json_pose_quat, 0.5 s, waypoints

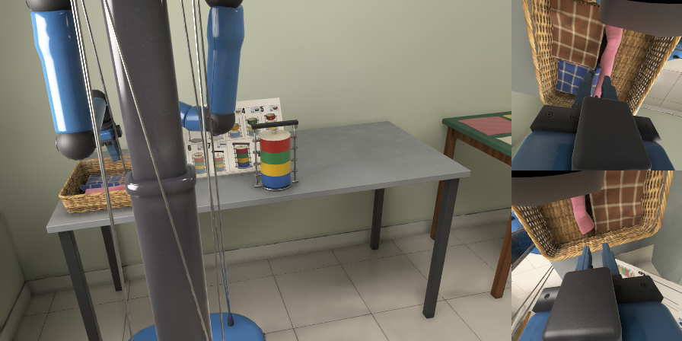R 361 71 162, 19 4 -98, 98 -2 19, 22. L 366 190 161, 19 -11 -98, -98 2 -19, 22. Base. Camera -1097 -84 715, 90 -15 -42, -18 -98 -4
{"right": {"position": [0.361, 0.071, 0.162], "rotation": [0.053, 0.710, 0.697, 0.085], "gripper": 0.022}, "left": {"position": [0.366, 0.190, 0.161], "rotation": [0.031, -0.691, 0.715, -0.106], "gripper": 0.022}, "base": [0.000, 0.000, 0.000]}

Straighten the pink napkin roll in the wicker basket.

{"right": {"position": [0.383, 0.201, 0.140], "rotation": [-0.020, 0.714, 0.696, 0.076]}, "left": {"position": [0.387, 0.314, 0.139], "rotation": [0.008, -0.696, 0.716, -0.050]}}
